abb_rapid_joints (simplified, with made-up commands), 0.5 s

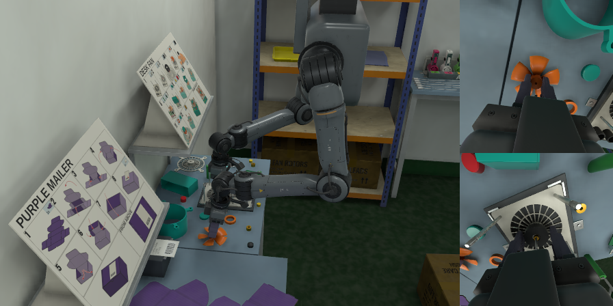R joints 3 -1 -34 83 -6 -86 50, 374 -13 39, 0 0 -100, -17 -99 0, 54. L joints -17 9 -8 101 -6 -71 24, 362 235 29, 21 3 -98, 13 -99 0, 23. Torso joints 600. Base. Camera 101 1527 1134, 13 -85 -51, -99 -15 0
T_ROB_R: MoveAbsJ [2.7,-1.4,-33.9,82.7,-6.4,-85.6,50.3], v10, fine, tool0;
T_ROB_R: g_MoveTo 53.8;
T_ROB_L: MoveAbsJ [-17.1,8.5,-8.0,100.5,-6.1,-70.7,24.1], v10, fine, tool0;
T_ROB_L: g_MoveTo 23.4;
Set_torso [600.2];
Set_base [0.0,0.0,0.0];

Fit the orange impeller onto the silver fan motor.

T_ROB_R: MoveAbsJ [-2.8,0.1,-29.4,97.9,-10.9,-94.6,43.4], v150, fine, tool0;
T_ROB_L: MoveAbsJ [-17.7,7.9,-8.4,107.4,-6.9,-77.1,23.8], v100, fine, tool0;
T_ROB_L: g_MoveTo 16.9;
Set_base [-0.1,-0.1,0.0];
